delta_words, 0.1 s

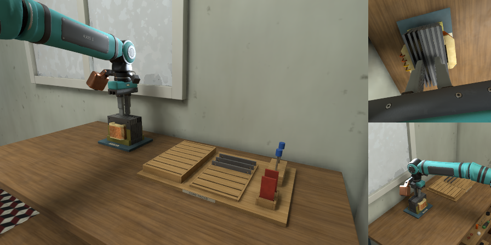R -231 193 841, 0 100 0, -50 0 -87, 20. Camera 324, 0 27 96, 100 -1 0

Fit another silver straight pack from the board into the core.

R right 31 up 11 near 22 tipaway 0
